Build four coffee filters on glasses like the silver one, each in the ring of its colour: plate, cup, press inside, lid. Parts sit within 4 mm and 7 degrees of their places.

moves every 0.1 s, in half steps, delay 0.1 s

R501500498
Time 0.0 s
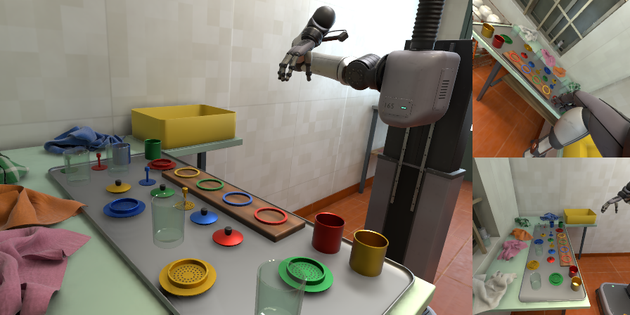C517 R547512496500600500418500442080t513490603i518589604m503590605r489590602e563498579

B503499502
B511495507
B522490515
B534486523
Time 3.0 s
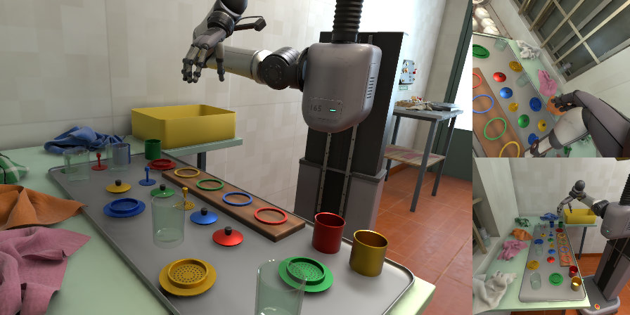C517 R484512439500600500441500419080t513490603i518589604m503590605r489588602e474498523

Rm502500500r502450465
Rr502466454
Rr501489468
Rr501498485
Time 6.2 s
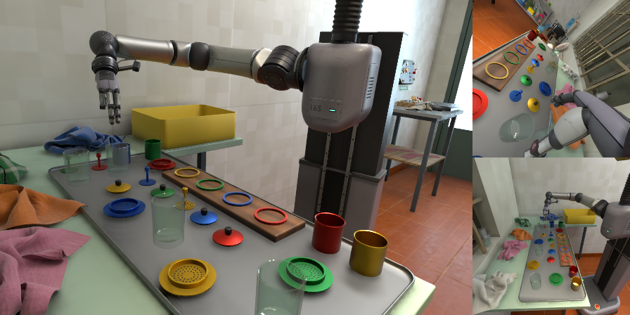C517 R423541455500600500538500407080t513489603i520589604m505590605r492534556e471501519

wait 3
R504496498
hold
hold
R504498498
hold
hold
R503498499
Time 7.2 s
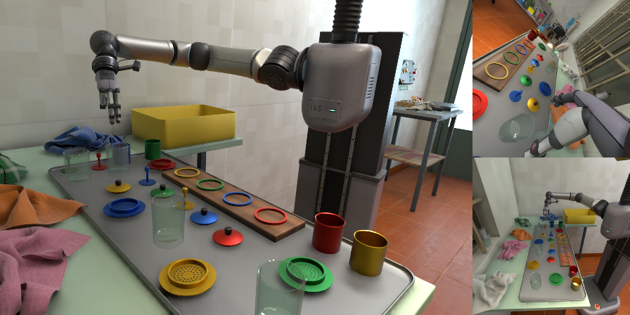C517 R423540455500600500537500407080t513489603i520589604m505590605r492534556e471501519

R503504499500496500500t500503501i500496501m500498500
R503514499500490500500t500515504i500490503m500492501r500500498
R504530500500482500500t500504501i500496501m500498500r500499500
R506546499500476500500t500516503i500491502m500491501r500500498
R506556499500474500500t500495499i500502499m500501499r500500501
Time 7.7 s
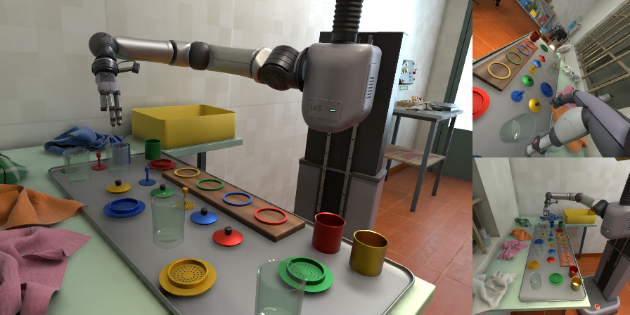C517 R423542455500600500542500409073t513498606i520583606m505585606r492534555e471500518

R506560499500480500500
R506552499500488500500
R506540499500494500500m500501500
R503526499
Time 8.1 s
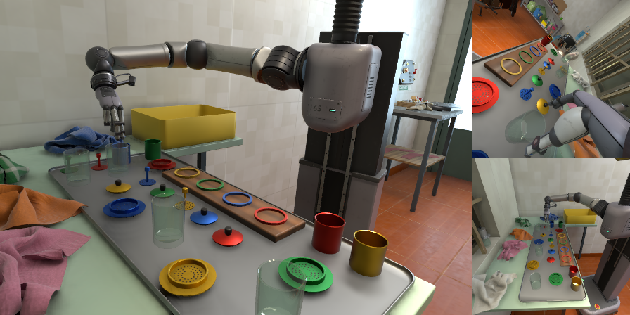C517 R424552455500600500552500415075t513495605i519580607m505585605r492534555e469499515

R503512499
hold
hold
hold
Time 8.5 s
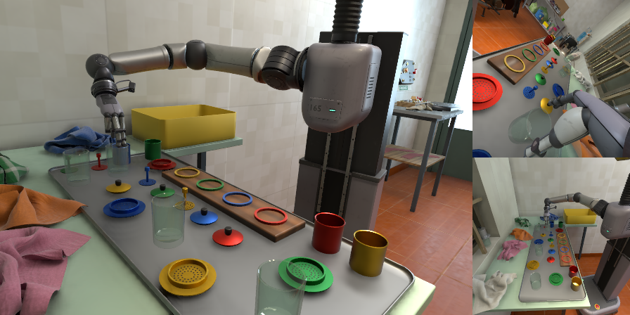C517 R424555455500600500553500415077t512493604i519581607m505585605r492534556e469500514

R501518498t500504500i500502499m500496500
R501538498t500512500i500494499m500488500
R500546500t500512500m500488500
R500540500t500511500m500488500
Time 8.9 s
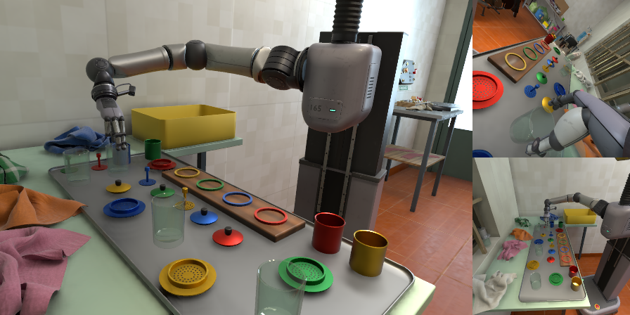C517 R424559455501600500553500415064t513501605i519577607m505578605r492534556e469500513

Rt500504500i501495499m500495500
R503510499t500504500i501498499m500496500
Rt500499500i500497500m500501500
Ri500501500m500499500
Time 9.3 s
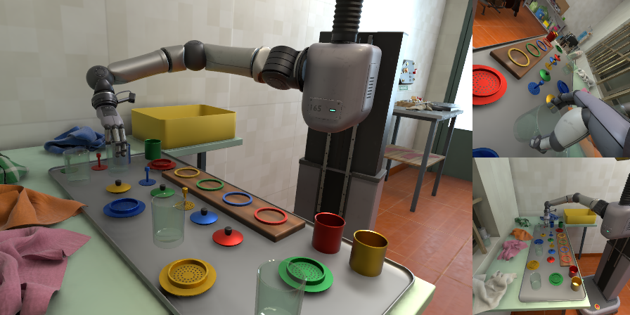C517 R424563455500600500553500415053t513506605i520573605m505572605r492534556e468500512

Rt500507500i499497500m500496499r500500499
Rt501514499i499494500m500492499r500500497
R503488499t501518498i499492499m500491498
R506474499i500493500
R515448498t501518498i500491499m500489498r500500498
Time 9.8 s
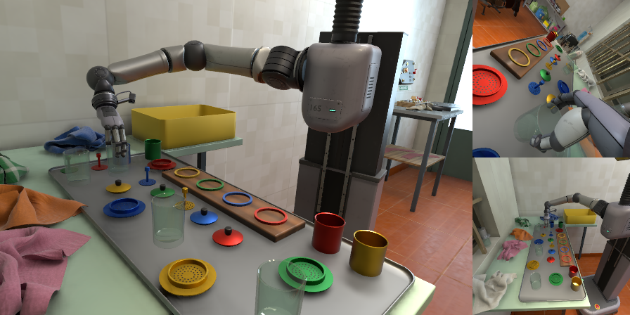C517 R424563455500600500553500415051t513508605i519571605m505571605r492534553e468500512

R533428497500498500500r500500498
R564420495500494500500r500500498
R590426495500490500500r500500498
R615444494500488500500
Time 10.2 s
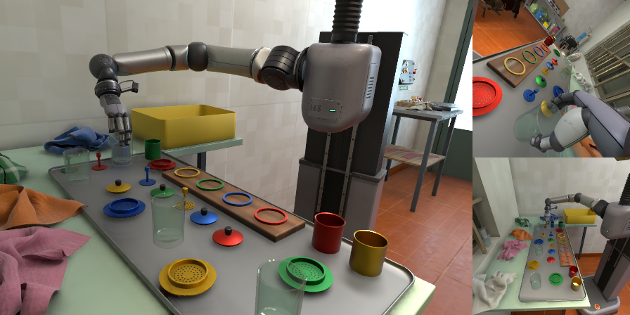C517 R430552454500600500555500416050t513508605i520571605m505570605r492534551e472504520

R626462494500486500500t500518498r500500498
R632482493500484500500e535560546
R632498493500482500500
R625514493500484500500r500501498
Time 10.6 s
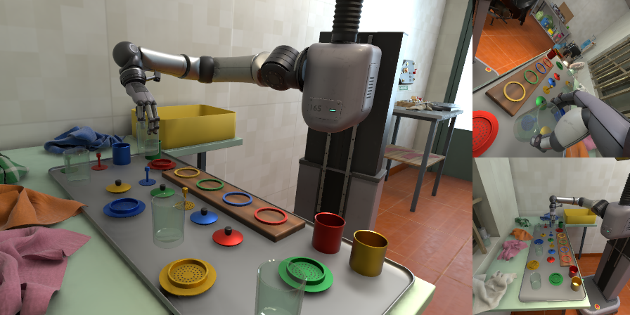C517 R447546453500600500560500420050t513508605i520571605m505570605r492534549e476512527

R615526494500488500500
R590534495500492500500
R567540495501494498500
R540536497t501518498r500501500
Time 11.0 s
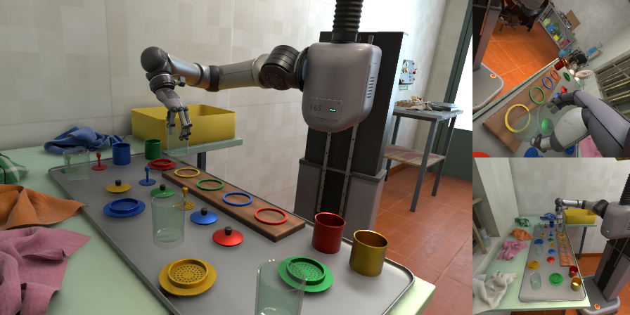C517 R467551452499600500566501425050t512508605i520571605m505570605r492535547e482520533

R523528498
R510516499
hold
hold
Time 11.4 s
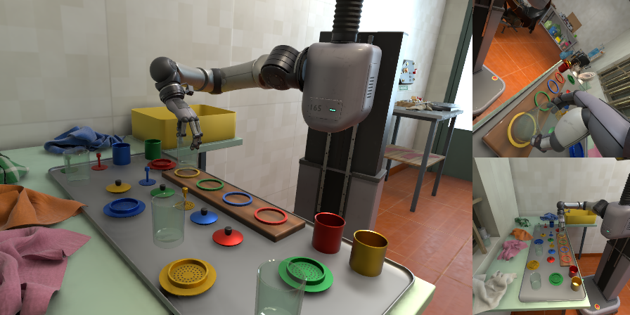C517 R471555452500600500567500426050t513508605i520571605m505570605r492536547e483521533

hold
R498504496
R497510493
R497516493
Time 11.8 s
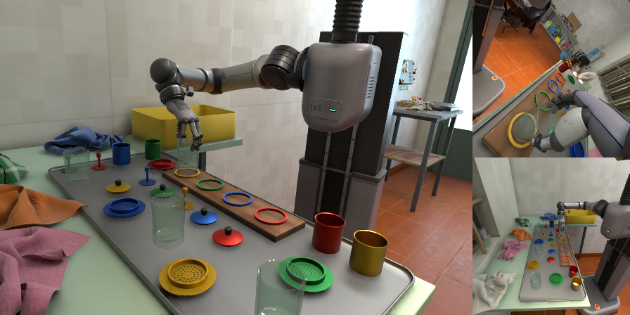C517 R471556452500600500567500426050t512508605i520571605m505570605r492536547e483521533

R499520497
R501514498
hold
hold
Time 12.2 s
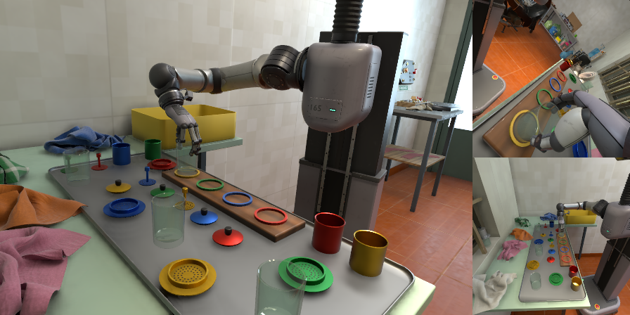C517 R470559451500600500567500426050t513508605i520571605m505570605r492536547e483520533

R501500498
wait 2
R501500498t501509499i499496500m500495499
R503502499t500501500i500499500m500499500
Rt500499500i500502500m500502500
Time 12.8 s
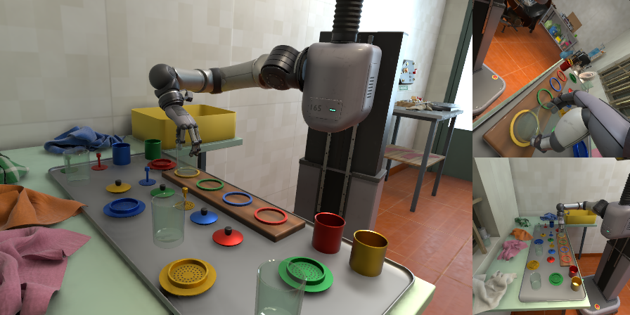C517 R470559451500600500567500426051t513507604i520571605m505570605r492536547e483520533

R501498498t500498500i500503500m500503500
R501486498t500497500i500504500m500504500
R497470498t500493500i500508500m500508500r500499502
R478452493500504500500t500488500i500511500m500512500r500499504
